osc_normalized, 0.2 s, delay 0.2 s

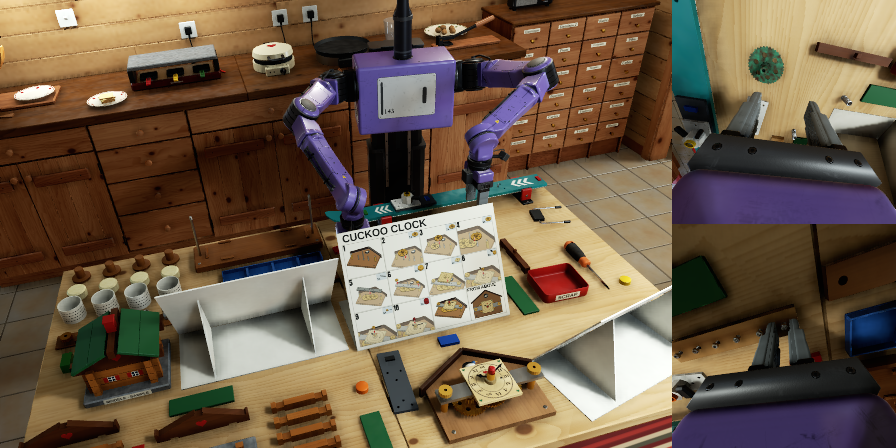R 605 -242 32, -1 0 -100, 5 -100 0, 18. L 528 138 140, 0 0 -100, 98 17 0, 61. Base. Camera 1932 -328 1078, -82 2 -57, 7 100 -6

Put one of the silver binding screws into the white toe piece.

[0.000, -0.001, -0.003, 0.000, 0.000, 0.000, 0.63, 0.000, 0.000, 0.000, 0.000, 0.000, 0.000, -0.31, 0.000, 0.000, 0.000]
